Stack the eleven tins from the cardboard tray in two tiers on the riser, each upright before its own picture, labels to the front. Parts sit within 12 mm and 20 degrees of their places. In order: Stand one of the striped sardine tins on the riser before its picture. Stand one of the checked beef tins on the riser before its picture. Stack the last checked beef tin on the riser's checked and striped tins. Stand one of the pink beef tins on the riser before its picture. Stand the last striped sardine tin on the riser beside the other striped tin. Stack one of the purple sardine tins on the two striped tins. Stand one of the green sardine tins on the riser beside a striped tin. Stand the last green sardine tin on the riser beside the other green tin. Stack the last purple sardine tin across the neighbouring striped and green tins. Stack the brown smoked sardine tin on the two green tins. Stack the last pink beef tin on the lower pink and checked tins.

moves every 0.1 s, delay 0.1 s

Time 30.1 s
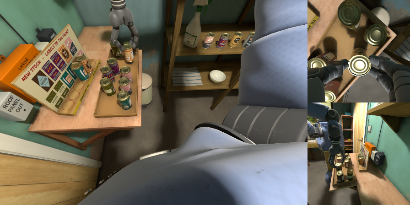C557 R461591404500600500581500558044t500466676i515532678m485533678e564473379

R468471490501535500500e476494498
R466473487501539500500e473495498
R466474485500539500500e470488493
R466476483500539500500e468484489
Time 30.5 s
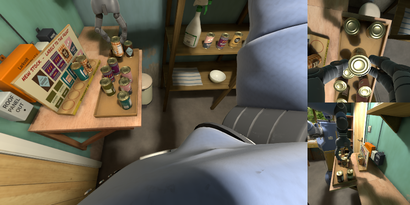C557 R447579400500600501600500508044t500466676i515532678m485533678e554469378

R466478482501539500500e469491493
R466481480500539500500e470499497
R465482478500539500500e469491490
R465484476500539500500e468491489
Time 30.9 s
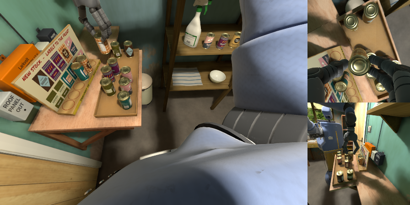C557 R432571392501600501586499449044t500466676i515532678m485533678e541464374

R465484475500539501500e471499495
R466486476500538501500e471496491
R466489477500537501500e470493487
R468494478500533501500e471493487
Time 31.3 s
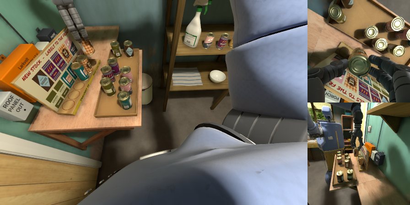C557 R417565382501600501543500410044t500466676i515532678m485533678e527460369

R472500481500528501500e474497491
R480506488500519500500e481505499
R488511494500509501500e488511505
R495508497500503501500
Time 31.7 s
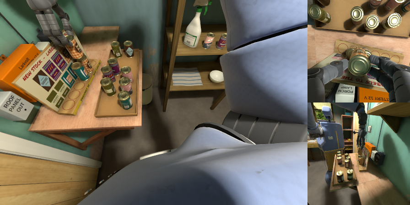C557 R407566376501600500509500400044t500466676i515532678m485533678e516458365

R499501498
hold
hold
R497504499500502500500
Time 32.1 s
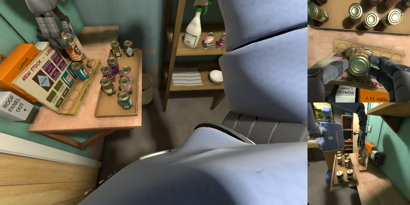C557 R406568375500600500506500400044t500466676i515532678m485533678e515460365

R496508499500505500500
R496509499500505500500
R497507498500503500500
R498506498
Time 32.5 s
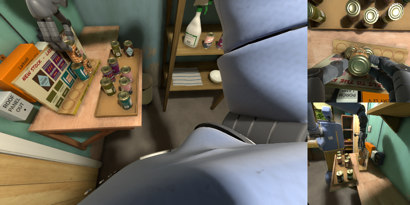C557 R404572375500600500500500400044t500466676i515532678m485533678e514462367

R499505498
hold
hold
R500502499t500510498i500492498m500492498
Rt500499500i500499500m500499500
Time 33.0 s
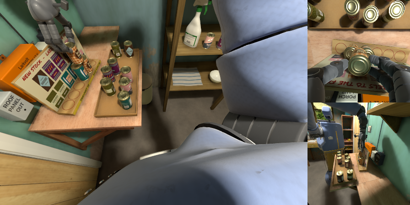C557 R404574375500600500500500400044t500466676i515532678m485533678e513464368

Rt500498500i500501500m500501500
Rt500498500i500503500m500503500
Rt500498500i500504500m500504500
Rt500498500
R500498498500501500500
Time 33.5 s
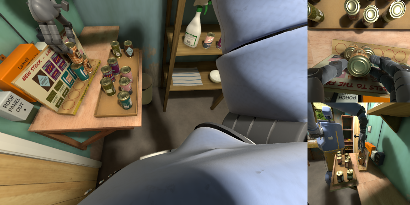C557 R404574375500600500500500400050t500463676i515535678m485536678e513464368

Ri500502500
hold
hold
R501490499
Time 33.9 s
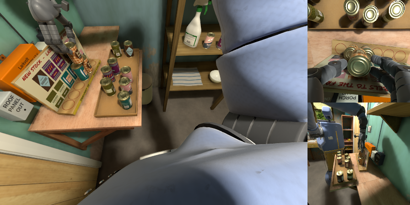C557 R404574375500600500499500400053t500462676i515537678m485537678e513464368

R504480498500499500500
R511474495500497501500
R519476492500494503500e527487498
R531489487500488505500
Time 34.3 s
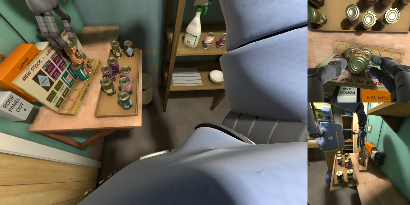C557 R408566374499600500503500400053t500462676i515537678m485537678e517461367

R541506482499482508500
R545515481498479509500
R545518481497478509500
R543519480496479509500e565523517
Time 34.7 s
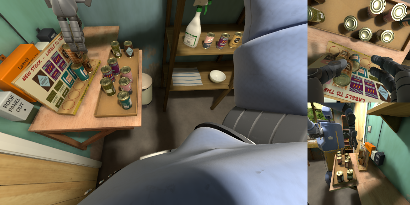C557 R425569367487599497530501405053t500462676i515537678m485537678e542461372

R542520479495479508500e563525514
R542520479494479508500e560530512
R543521481493479507500e559533511
R543521482493480507500e554532507
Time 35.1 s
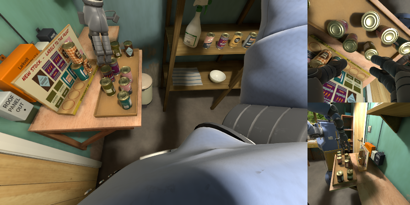C557 R444578358477596484559501419053t500462676i515537678m485537678e570471378

R540521481493480506500
R535519483494482505500
R528517487494485504500
R520514490495489502500
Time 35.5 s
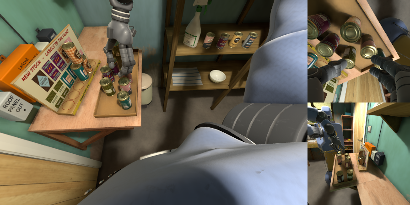C557 R461587351475592469579501439053t500462676i515537678m485537678e590484380

R513511493497494501500
R506506496499497500500
hold
R499499499500500500500
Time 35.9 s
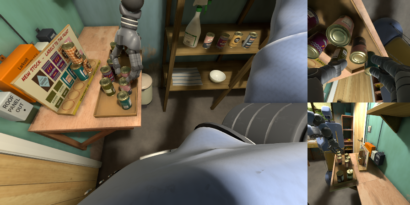C557 R466591348477590463584500446053t500462676i515537678m485537678e596490381

hold
R500500499
R500506498500502500500
R500512498500503500500e502507502
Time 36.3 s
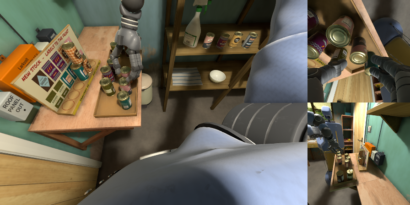C557 R466592348476590463584500445053t500462676i515537678m485537678e596490381

R500515499500502500500e501507503
R500515499
R500514498
R500512499
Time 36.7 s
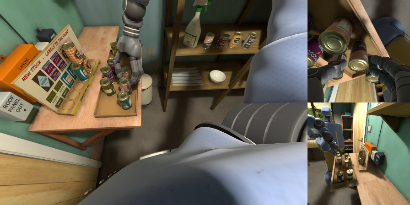C557 R466598348475590463582500443053t500462676i515537678m485537678e596493382

R500507499
hold
R499498498
hold
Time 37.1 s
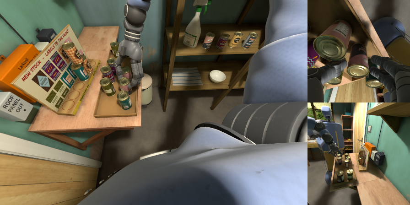C557 R467602348475590464582500443053t500462676i515537678m485537678e596495383

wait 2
Rt500504500i500495500m500495500
hold
Rt500504500i500495500m500495500
Rt500499500i500495500m500499500
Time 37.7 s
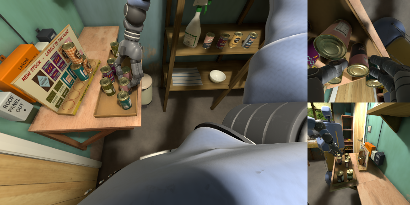C557 R466602348475590464582500443048t500464676i515534678m485535678e596495383

Ri500495500
Ri500495500m500500499
Ri500495500
Ri500495500
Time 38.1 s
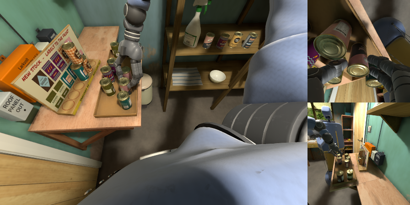C557 R467602348475590464582500443047t500463676i515528678m485535678e596495383

Ri500495500
Ri500499500
Rt500507498i500495498m500495499
Rt500515497i500490497m500489498
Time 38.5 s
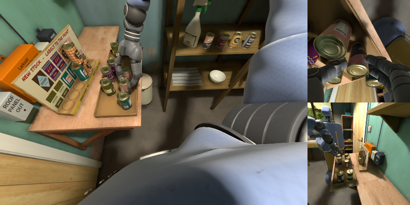C557 R467602348475590464582500443045t500462676i515525678m485535678e596495383

Rt500520495i500486495m500485497
Rt500518495
Rt500519495i500485495m500484496
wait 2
R499489499
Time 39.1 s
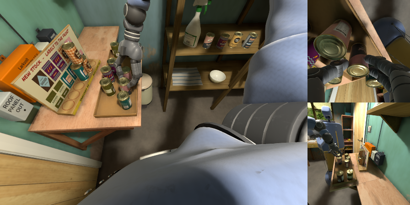C557 R467602348475590464582500443040t500466676i515523677m485533678e595495383

R499478500
R496468502e503485491
R490461506499500499500e497481492
R481458512e488480495
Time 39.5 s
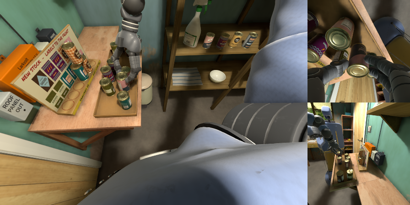C557 R465591349475590464582500443039t500466676i515522677m485533678e596491381

R474460519499500499500e480482498
R468470526499502499500e473485501
R463479532500503499500e468489504
R462490534500503500500e465495507
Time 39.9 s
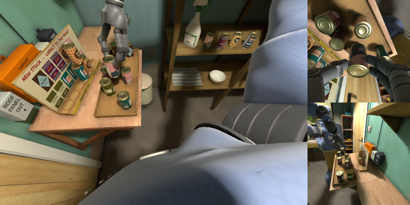C557 R453577360476590463581497442039t500466676i515522677m485533678e587482380

R462497536501504500500i500487496e465499508
R463502537501505500500e465502508
R463506537501506500500e464505508
R463509537502505500500e464507508
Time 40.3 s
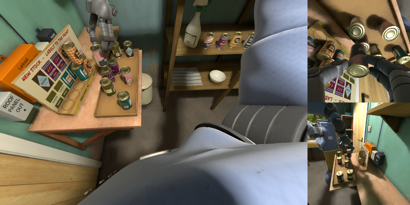C557 R438576374475590464578496438039t500466676i515522677m485533678e570480383

R463510537502505500500e463509508
R464512537502505500500e463510508
R465514535502505501500e464512507
R469517528502505501500e468514507
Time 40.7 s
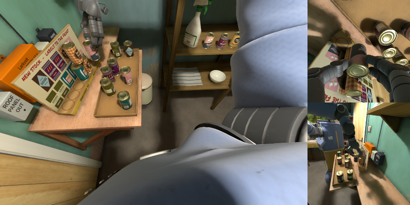C557 R420581393473590467573497432039t500466676i515522678m485533678e553482385

R474518520501504500500e473515506
R483518510
R489517502501501501500
R495509499502501501500
